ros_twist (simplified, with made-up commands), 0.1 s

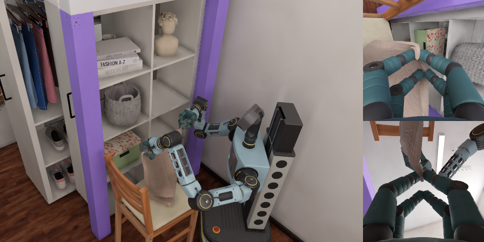R 412 -65 909, 46 89 -7, -89 46 -1, 0, tips 18 -9 132, 19 6 132, -19 5 132, -19 -5 132. L 585 116 877, 55 -43 -72, 49 -54 69, 1, tips 19 -2 128, 19 -19 128, -19 -6 132, -19 8 132. Camera 480 1270 1955, -3 -79 -61, -100 -2 9

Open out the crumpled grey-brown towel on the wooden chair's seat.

right_twist: {linear: {x: 0.083, y: -0.086, z: 0.183}, angular: {x: -0.02, y: -0.02, z: -0.45}}
right_gripper: {position: 0.000}
right_thumb: {thumb_x: 0.000, thumb_y: 0.000, thumb_z: 0.000}
right_index: {index_x: 0.000, index_y: 0.000, index_z: 0.000}
right_middle: {middle_x: 0.000, middle_y: 0.000, middle_z: 0.000}
right_ring: {ring_x: 0.000, ring_y: 0.000, ring_z: 0.000}
left_twist: {linear: {x: 0.079, y: -0.083, z: 0.184}, angular: {x: -0.34, y: -0.33, z: -0.01}}
left_gripper: {position: 0.000}
left_thumb: {thumb_x: 0.000, thumb_y: 0.000, thumb_z: 0.000}
left_index: {index_x: 0.000, index_y: 0.000, index_z: 0.000}
left_middle: {middle_x: 0.000, middle_y: 0.000, middle_z: 0.000}
left_ring: {ring_x: 0.000, ring_y: 0.000, ring_z: 0.000}
